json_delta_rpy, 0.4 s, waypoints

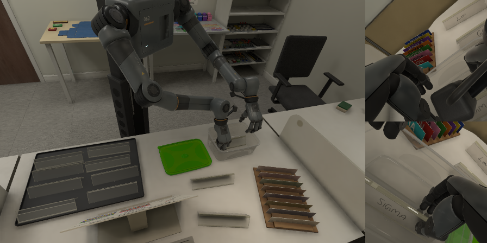R 561 -2 41, -18 22 -96, 76 -58 -28, 23, tips 17 25 124, 25 64 125, 6 66 125, -13 40 67. L 644 81 137, 1 -1 -100, -79 61 -1, 61, tips 17 16 121, 25 -62 125, 6 -62 125, -14 -62 121. Base. Camera 738 -714 814, -38 63 -68, 82 57 7

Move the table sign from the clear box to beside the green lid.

{"right": {"position": {"x": -0.1, "y": 0.2, "z": -0.3}, "rotation": {"roll": 0.4, "pitch": 0.6, "yaw": 0.0}, "grip": 0.07, "thumb": {"thumb_x": 0.9, "thumb_y": 7.4, "thumb_z": -2.0}, "index": {"index_x": -0.1, "index_y": -2.8, "index_z": -0.8}, "middle": {"middle_x": 0.0, "middle_y": -4.1, "middle_z": -1.2}, "ring": {"ring_x": 0.0, "ring_y": 0.0, "ring_z": -3.0}}, "left": {"position": {"x": 0.1, "y": 0.0, "z": -0.1}, "thumb": {"thumb_x": 0.1, "thumb_y": 0.3, "thumb_z": 0.3}, "index": {"index_x": 0.3, "index_y": 0.5, "index_z": 0.4}, "middle": {"middle_x": 0.0, "middle_y": 0.1, "middle_z": 0.0}, "ring": {"ring_x": -0.3, "ring_y": 0.2, "ring_z": -0.1}}}
